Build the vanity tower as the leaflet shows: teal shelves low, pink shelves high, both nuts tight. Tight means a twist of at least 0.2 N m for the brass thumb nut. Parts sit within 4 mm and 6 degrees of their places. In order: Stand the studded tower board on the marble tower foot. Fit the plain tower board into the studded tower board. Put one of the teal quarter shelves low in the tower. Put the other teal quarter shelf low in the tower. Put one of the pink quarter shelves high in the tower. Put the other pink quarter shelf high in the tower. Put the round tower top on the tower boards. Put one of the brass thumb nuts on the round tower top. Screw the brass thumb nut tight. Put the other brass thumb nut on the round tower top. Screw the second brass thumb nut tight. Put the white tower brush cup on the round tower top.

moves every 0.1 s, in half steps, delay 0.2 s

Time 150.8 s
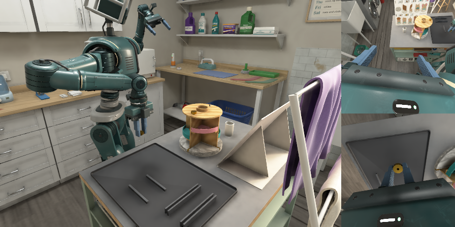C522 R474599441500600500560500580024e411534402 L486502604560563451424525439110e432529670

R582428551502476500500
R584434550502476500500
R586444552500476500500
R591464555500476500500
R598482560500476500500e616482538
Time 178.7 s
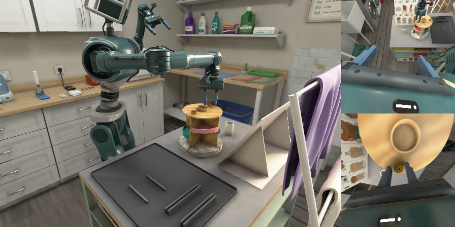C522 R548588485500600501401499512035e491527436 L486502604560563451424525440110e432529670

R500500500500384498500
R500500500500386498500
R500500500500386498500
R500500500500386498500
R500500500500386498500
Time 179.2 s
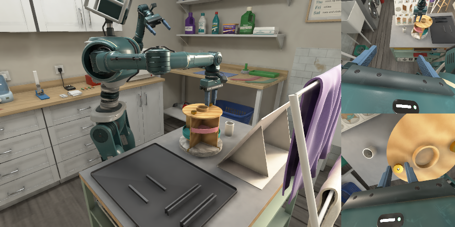C522 R548588485500600501437500422035e491528436 L486502604560563451424525440110e432529670

R500500500500386498500
R500500500500386500500
R500500500500386500500e503496504
R500500500500384498500
R500500500500384498500
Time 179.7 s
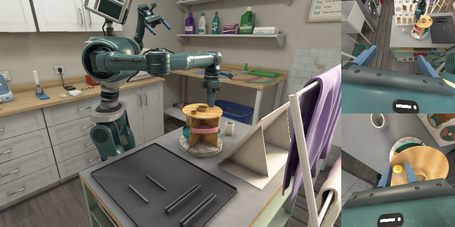C522 R548587485499600501535501407035e491529436 L486502604560563451424525440110e432529670

R500500500500386498500
R500500500500386498500
R500500500500386498500
R500500500500386500500
R500500500500386500500
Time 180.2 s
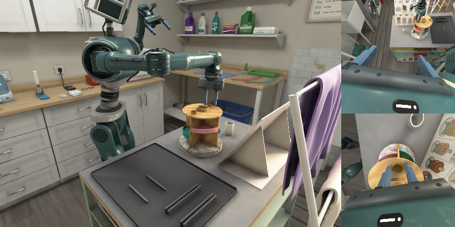C522 R548588485500600501599500484035e491530435 L486502604560563451424525440110e432529670

R500500500500386498500
R500500500500386498500
R500500500500386498500e500498500
R500500500500386500500
R500500500498386498500
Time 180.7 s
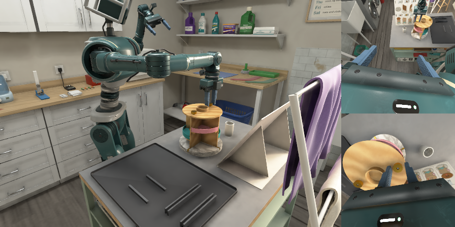C522 R548587485500600501564499577035e491530435 L486502604560563451424525440110e432529670

R500500500500388498500
R500500500500402500500
R500500500500424500500
R500500502500456500500
R500500500
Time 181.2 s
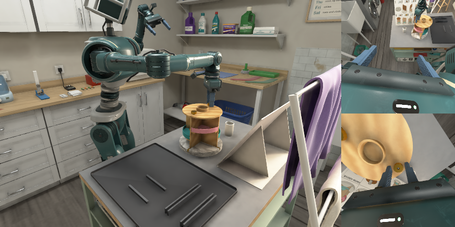C522 R548587485499600501474499597035e491531435 L486502604560563451424525440110e432529670

R500500500500498500500
R500500500500500500465
hold
hold
hold
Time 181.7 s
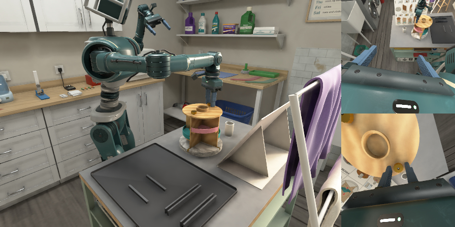C522 R548587485499600501462499592031e491531435 L486502604560563451424525440110e432529670

hold
hold
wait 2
R500500498500528500500
R500500498500558500500
R500500498500582500500e500492500
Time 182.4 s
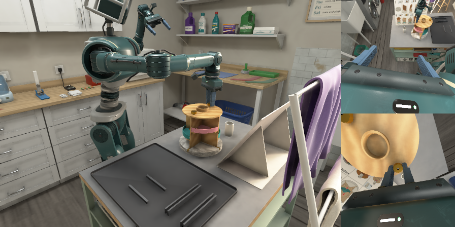C522 R548587486499600501469499595024e491531435 L486502604560563451424525439110e432529670

R500500500500598500500
R500500500500606502500
R500500500500610502500
R500500500500610502500
R500500500500608500500
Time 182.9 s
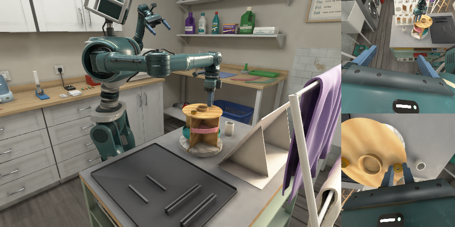C522 R548588485500600501552499585024e491530435 L486502604560563451424525440110e432529670

R500500500500608502500
R500500500500608502500e503492504
R500500500500610502500
R500500500500610502500
R500500500500610502500
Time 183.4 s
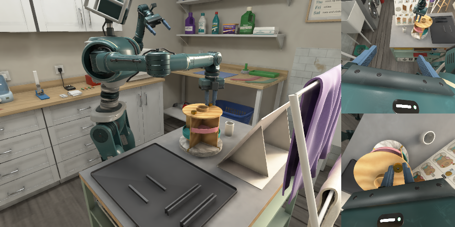C522 R548588485500600501600500503024e491529435 L486502604560563451424525439110e432529670

R500500500500608502500
R500500500500608502500
R500500500500608502500
R502500500500608502500
R502500500500608500500e500490502
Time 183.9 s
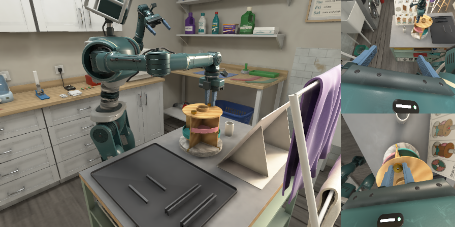C522 R548588485500600500558501418024e491529435 L486502604560563451424525440110e432529670

R502500500500610500500
R500500500500610500500
R502500500502610502500
R502500498502608502500
R502500498500608500500
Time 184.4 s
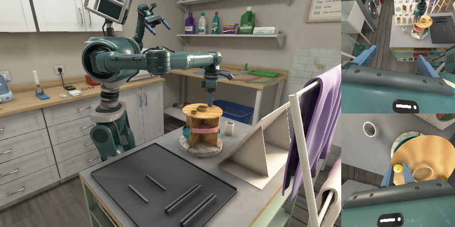C522 R548588486500600500464500407024e491528436 L486502604560563451424525440110e432529670

R500500498500608500500
R500500500500594502500
R500500500500572502500
R500498502500542500500
hold
